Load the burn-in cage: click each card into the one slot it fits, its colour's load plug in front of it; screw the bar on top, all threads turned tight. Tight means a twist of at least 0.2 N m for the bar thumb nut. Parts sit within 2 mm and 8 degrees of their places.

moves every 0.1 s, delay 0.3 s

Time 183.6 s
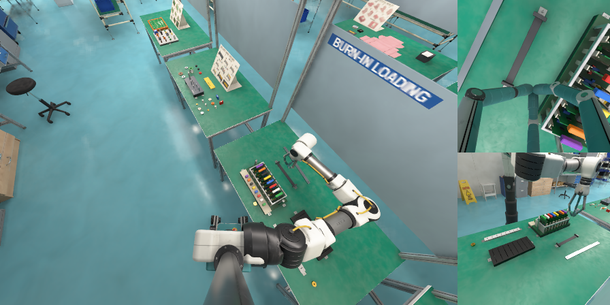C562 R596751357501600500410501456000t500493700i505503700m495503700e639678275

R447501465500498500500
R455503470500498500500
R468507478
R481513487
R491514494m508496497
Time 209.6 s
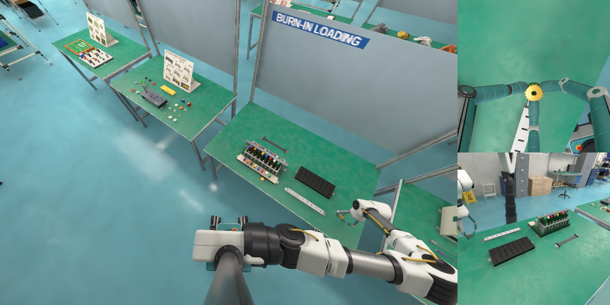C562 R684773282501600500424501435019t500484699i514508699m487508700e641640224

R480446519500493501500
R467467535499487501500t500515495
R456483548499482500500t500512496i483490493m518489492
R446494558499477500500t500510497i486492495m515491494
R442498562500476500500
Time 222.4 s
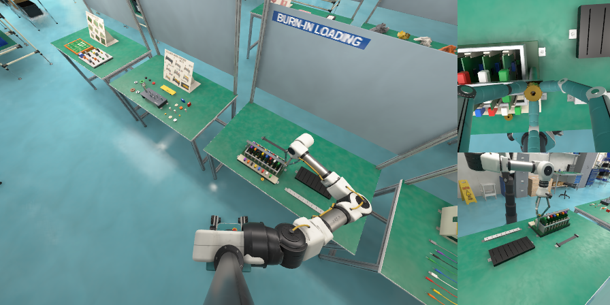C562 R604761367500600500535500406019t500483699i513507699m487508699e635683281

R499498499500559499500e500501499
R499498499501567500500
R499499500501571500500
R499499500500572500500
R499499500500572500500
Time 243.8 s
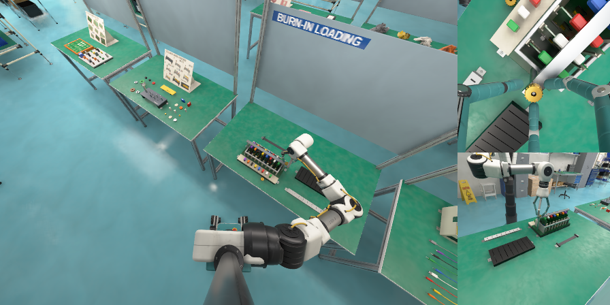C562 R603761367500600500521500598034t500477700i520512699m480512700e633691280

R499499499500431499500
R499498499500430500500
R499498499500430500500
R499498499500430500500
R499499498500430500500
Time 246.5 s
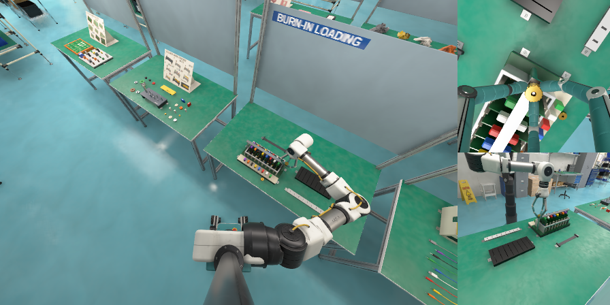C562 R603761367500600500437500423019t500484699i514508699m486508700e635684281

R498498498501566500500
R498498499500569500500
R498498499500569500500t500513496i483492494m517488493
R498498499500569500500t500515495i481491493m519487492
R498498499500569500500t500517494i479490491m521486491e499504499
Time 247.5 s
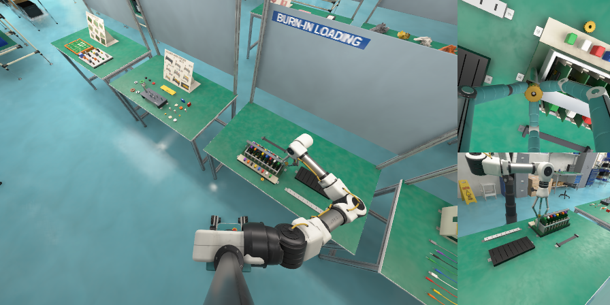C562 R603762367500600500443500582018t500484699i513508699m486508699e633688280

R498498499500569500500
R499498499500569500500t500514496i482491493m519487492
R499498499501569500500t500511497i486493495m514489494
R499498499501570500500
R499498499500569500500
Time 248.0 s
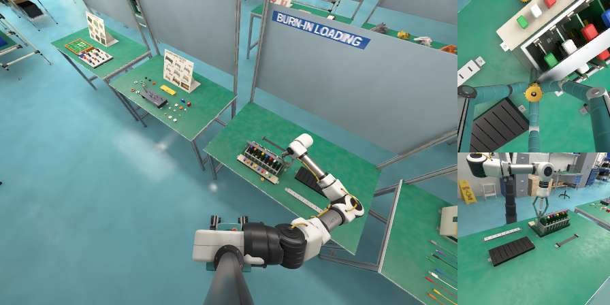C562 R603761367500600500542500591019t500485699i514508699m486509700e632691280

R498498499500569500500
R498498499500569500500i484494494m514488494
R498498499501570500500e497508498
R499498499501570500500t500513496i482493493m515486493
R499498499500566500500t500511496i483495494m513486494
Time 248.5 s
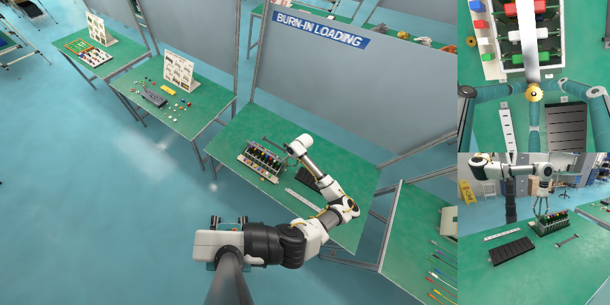C562 R603761367500600500599500511019t500484699i514507699m487509700e631695280

R499498499500546500500t500513496i480495493m514484493
R499498499500524500500t500514495i478494492m515483492
Rt500516495i475494491m517481491
hold
Ri475495491m516480492
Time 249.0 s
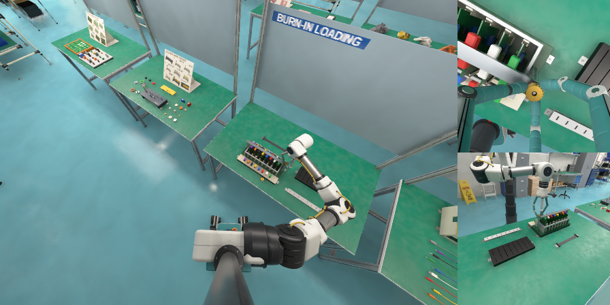C562 R603762367500600500576500436019t500485699i515506699m488510699e629699280

Rt500512496i481495494m513487494
R499498499500499500500t500504499i493499498m504495498
R499498499500497500500t500499500i501500500m499500500
R499498499500495500500t500499500i501501500m499500500
R499498499500493499500t500498500i501501500m498500500
R499498499500489499500t500498500i501502500m498500500
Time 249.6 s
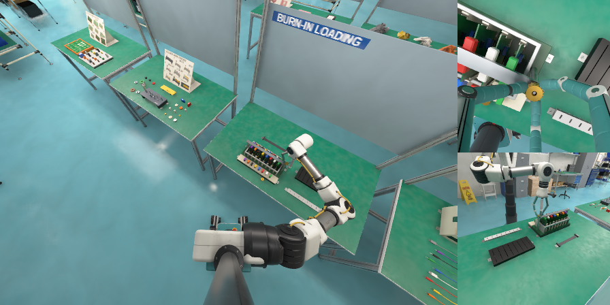C562 R603762367500600500576500435020t500484699i516506699m488511699e630699280

R499498499500483500500t500495500i504503500m494502500
R499499499500467500500i503503500m495501500
R499499499500450500500t500497500i502503500m496500500
R498499499500439500500i500502500
R498498499500434500500
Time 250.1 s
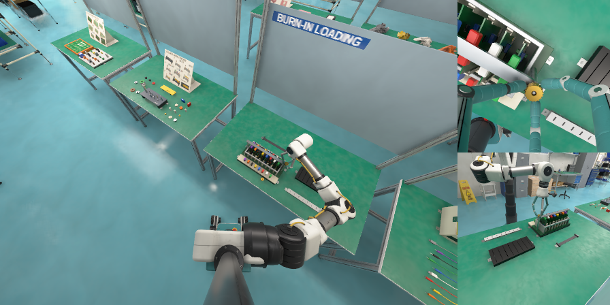C562 R603761367500600500586500449030t500479699i520509700m483512700e630698280

R498498499500433500500m499500500e506487500
R499498499500433500500
R500498499500433500500
R499499499500433500500
R499499499500433500500
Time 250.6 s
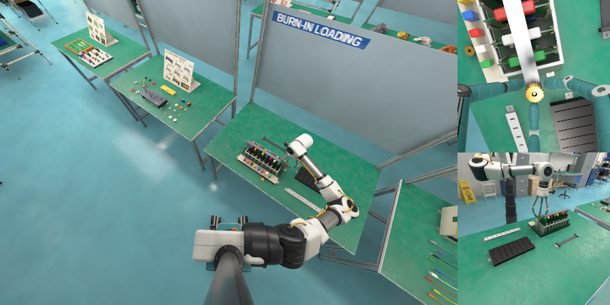C562 R603761367500600500593500537034t500477699i520512700m480512700e632693280

R499499499500433500500
R499498499500433500500
R499498499500436500500
R498498499500455500500
R498498499500476500500
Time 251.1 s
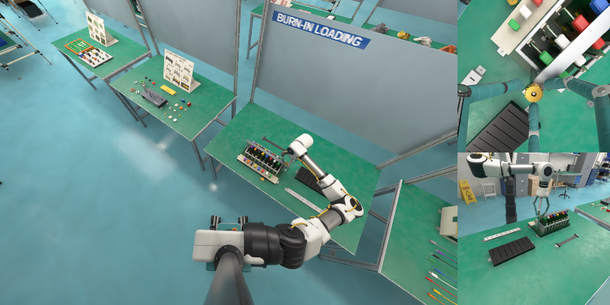C562 R603761368500600500519500598034t500477699i520512700m480512700e633690280

hold
R499499499
hold
Rt500502500i497499500m503498500
Rt500505500i495498500m505497500
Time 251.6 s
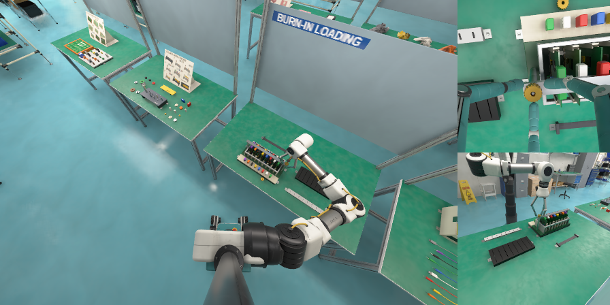C562 R603761367500600500469500595034t500477699i520512700m480512700e633689280

Ri496497500m505497500
Rt500505500i496497500m504498500
Rt500509497i488493496m513493495
Rt500518493i477487490m524486489
R499498499500501500500t500515494i481489492m520488491
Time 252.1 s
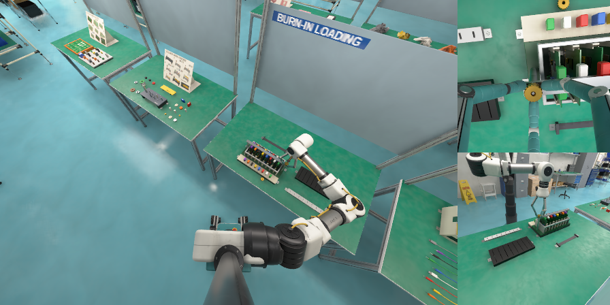C562 R603761368500600500469500595023t500482700i516509700m484509700e633689280

R499498499500505500500t500515495i481490492m520487491
R499498499500510499500
R499498499500517499500i480490492m520486491
R499498499500523500500i480491492m519485491
R499498499500527500500
R499498499500529500500t500516495i477492491m518482491
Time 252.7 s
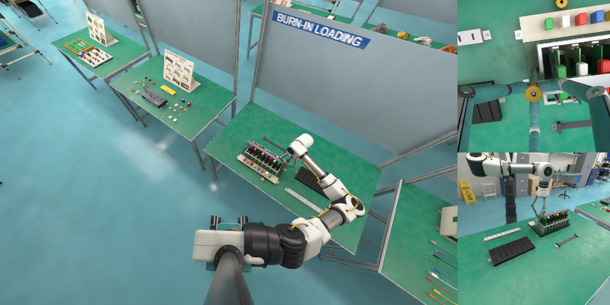C562 R603761367500600500476500597019t500484698i514506699m487510699e633690281

R499498499500529500500t500518493i474491489m520480489e501499499
R498498499501528500500t500520493i470490488m522478488
R499498499501528500500t500521492i469490487m523477487
R499498499500527500500t500522492i467490486m524476487
R499498499500519500500i467491486
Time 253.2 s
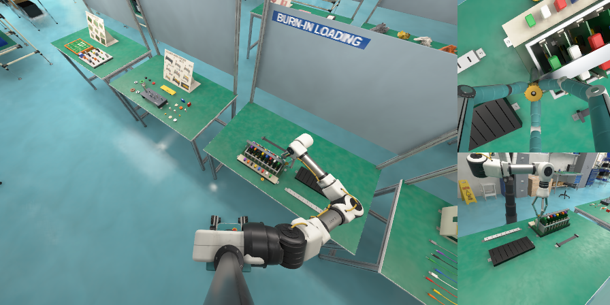C562 R603761367500600500516500599019t500484698i515505699m489510698e633690280

hold
Rt500521492i467492486m522475487
hold
R498498499500501500500i467493486m521475487
hold
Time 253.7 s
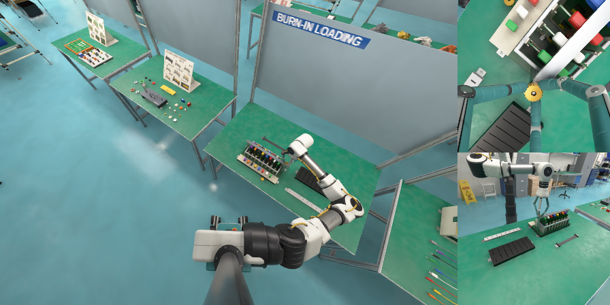C562 R603761367500600500543500590018t500484698i515505699m489510698e633691280

Ri466493486m521474487
R499498499500502500500t500522492i465493486m522473486
R499498499500509500500
R499498499500516500500
R499498499500522500500
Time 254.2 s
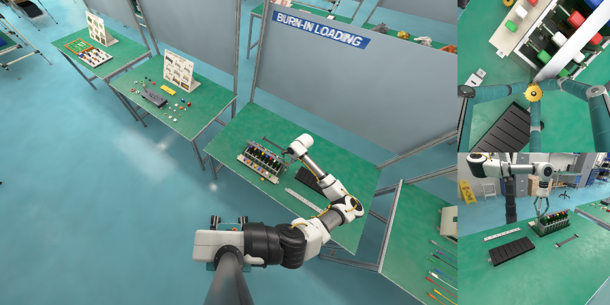C562 R603761367500600500544500590018t500484698i514506699m488509699e633691280

R499498499500524500500
R499498499500525500500
R499498499500523499500
R499498499500517499500t501521492i466494486m522473486
hold
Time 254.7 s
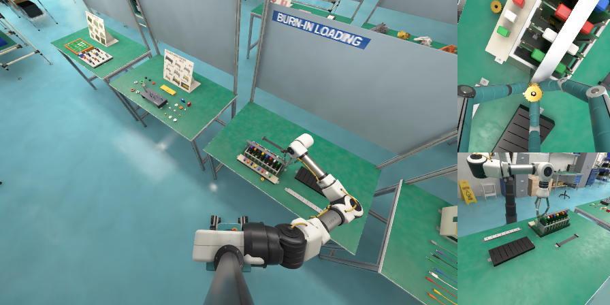C562 R603761367500600500565500576018t500484698i514506699m488509699e632692280

hold
hold
Rt501522492i465493485m522473486
R499498499500502500500
R499498499500511500500
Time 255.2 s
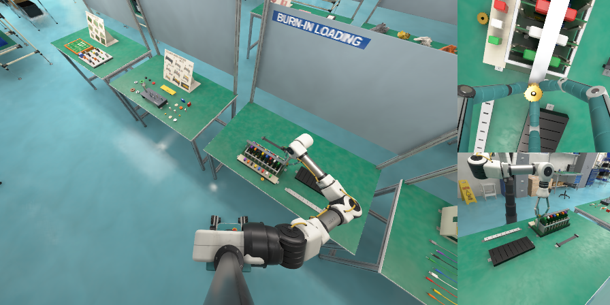C562 R603761367500600500578500563018t500484698i514507699m488508699e632692280

R499498499500521500500
R499498499500528500500
R498498499500529500500t501522492i465494485m522473486
R498498499501521500500
hold
Rt501521492i464495485m521471486
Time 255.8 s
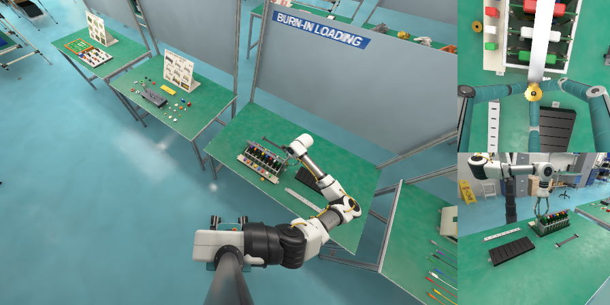C562 R604761367500600500590500544018t500484698i514506698m488508699e632694280

hold
hold
hold
hold
hold
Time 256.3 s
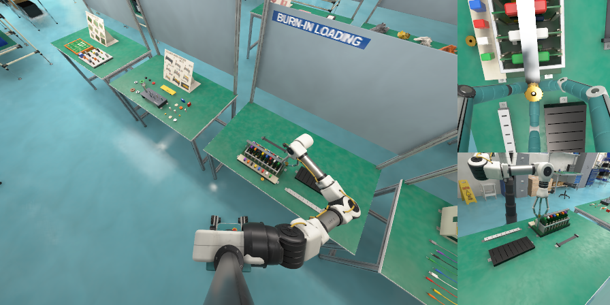C562 R603761367500600500595500532018t500484698i514506698m487509699e632694280

R498497500t501522492i463496485m521470486
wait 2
Rt501521492i465496485
Rt501520493i466496486m521471486
R498498499500503500500
R498498499500512500500
R498498499500520500500
R498498499500519500500
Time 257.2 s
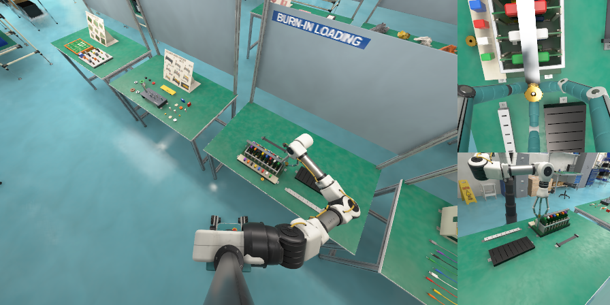C562 R603761368500600500595500532018t500484698i513508698m487508699e631694280

R498498499500512500500
hold
hold
hold
Rt501515495i475496491m519484491
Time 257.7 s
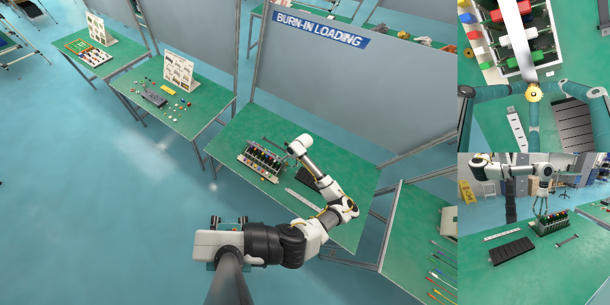C562 R603761368500600500599500513018t500484698i513508698m487509699e631695280

Rt500505499i491499498m505492498
Rt500499500i500501500m499500500
Rt500498500i501501500m498499500
R499498499t500498500m498499500
Rt500498500i501501500m498499500
Rt500496500i504503499m495501499
Rt500496500i505503500m495501499
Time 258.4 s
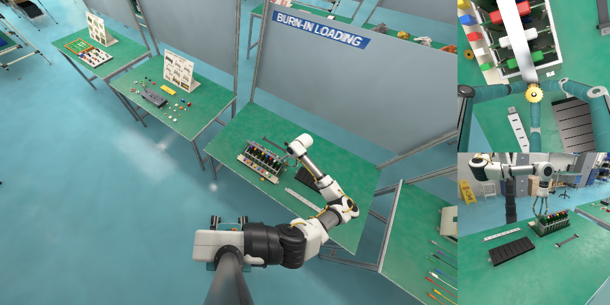C562 R603761368500600500599500512023t500482698i515509699m484511700e631695280

Rt500496501m496501500
hold
Rt500498501i501500501
hold
R499498499i501500500
hold
R499496499
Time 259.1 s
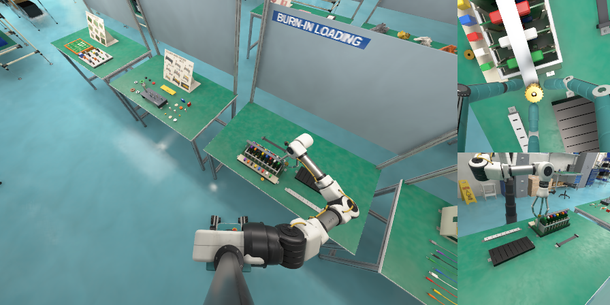C562 R603761368500600500599500512036t500476699i521512699m478512699e631695280

R499488499500499500500
R497479498500496500500
R492474496501486499500
R485475493501473498500
R479482490502461497500e505489498
R475489488502453497500
R474495487501449497500
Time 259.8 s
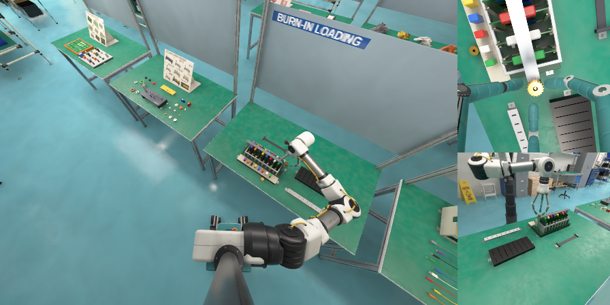C562 R601754367501600501597499526036t500476699i521512699m478512699e632692280

R473498487501447496500
R473499487500447495500
R473499487500447495500
R473498487500447494500
R473498487500448494500
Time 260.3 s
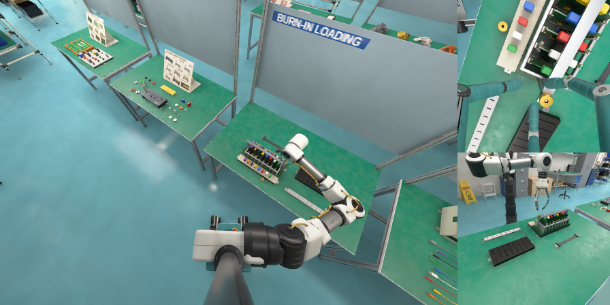C562 R591752362504600505553493585036t500476699i521512699m478512699e634690279

R473499486499448493500
R473499487498448493500
R473499487498447493500
R473499487498447492500
R473501487498448492500
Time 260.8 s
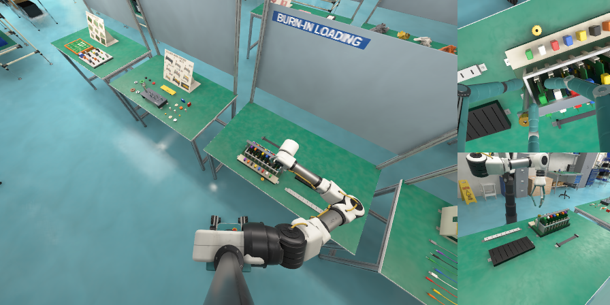C562 R580751357508599510477492597036t500476699i521512699m478512699e633690281

R473503487497448491500e497499507
R473509487497449491500
R475516488497451491500
R480529490497462492500
R487541493498474495500
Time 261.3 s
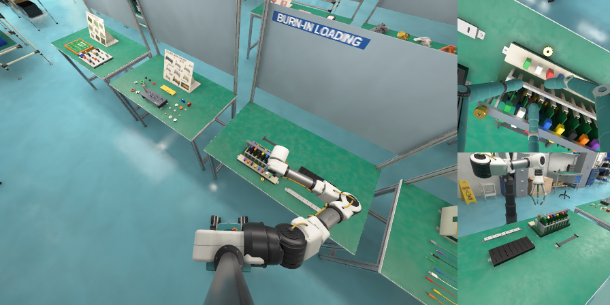C562 R570753352511598514414502552036t500476699i521512699m478512699e631691284

R493557496499487497500
R497568498
R499570498
R499565499
R499550499
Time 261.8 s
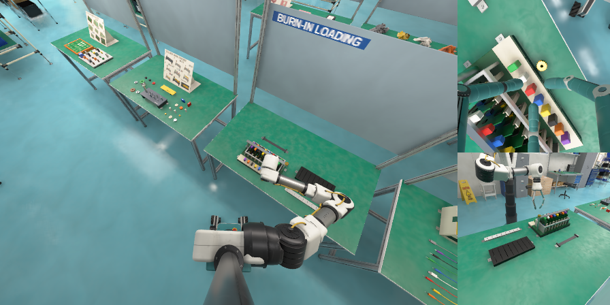C562 R565772350513598516402510516036t500476699i521512699m478512699e628699284

R499535498
R499518499
hold
R499501499
hold
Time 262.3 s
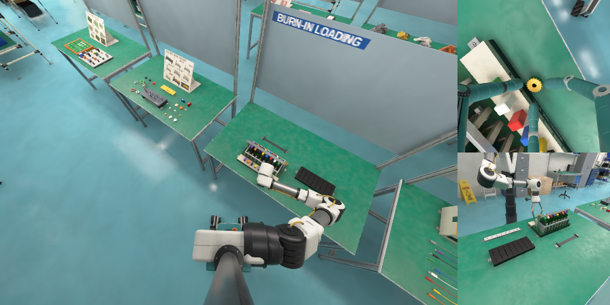C562 R565793350513598516402510516036t500476699i521512699m478512699e625707281

hold
R499499499
hold
hold
R499500500
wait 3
R499503499
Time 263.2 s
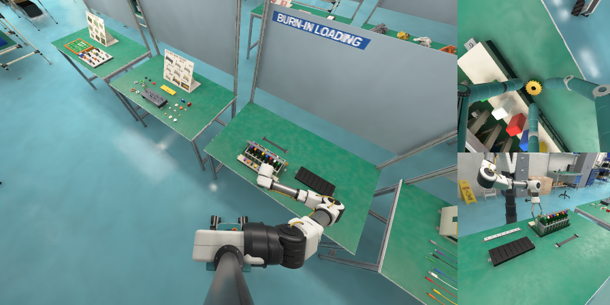C562 R565794350513598516402510516036t500476699i521512699m478512699e625707281

R499508499500499500500
R499512499
R499512499
R498508499
hold
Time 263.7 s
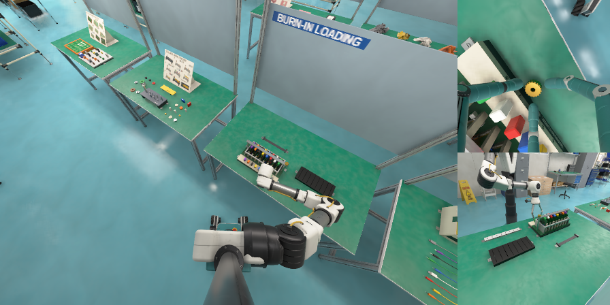C562 R565797350513598516402510516036t500476699i521512699m478512699e624708281

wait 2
Rt500503500i498499500m502499500
Rt500505500i496498500m504498500
Rt500505500i496498500m504498500
Rt500505500i496498500m504498500
Rt500505500i496498500m504498500
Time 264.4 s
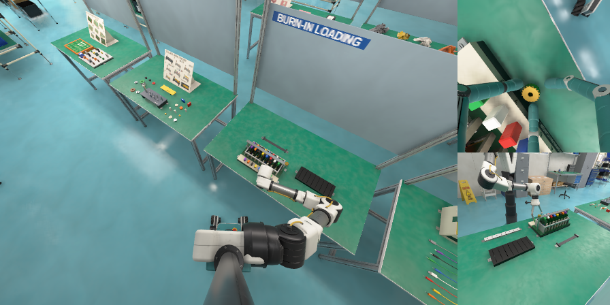C562 R565799350513598516402510515033t500478699i520511699m480512699e624709281

Rt500501500i496498500m500499500
Rt500499500i496498500m499500500
Ri496498501
hold
Rt500502499i499499499m502499499
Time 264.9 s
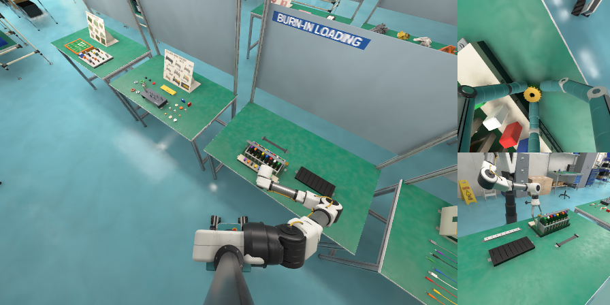C562 R565799350513598516402510515023t500482700i514508699m483511700e624709281

Rt500506498i494497497m507496498
Rt500506498m508496498
Rt500506498i493496497m508495497
R496498496t500507498i491495497m509494497
R494497493m510493496
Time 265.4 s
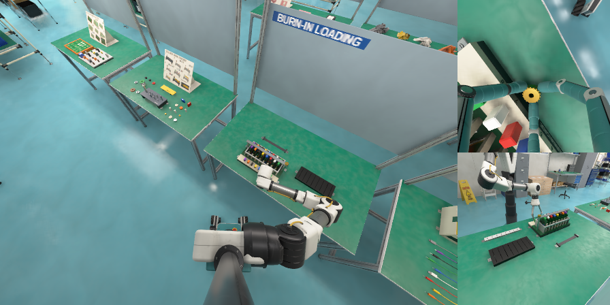C562 R565799350513598516402510515020t500483699i511506699m483510699e624709281

R492498490t500507498i491495497
R492499490m511493496
R493500492t500508498i490495497
R496500496
Ri490495496e502497501
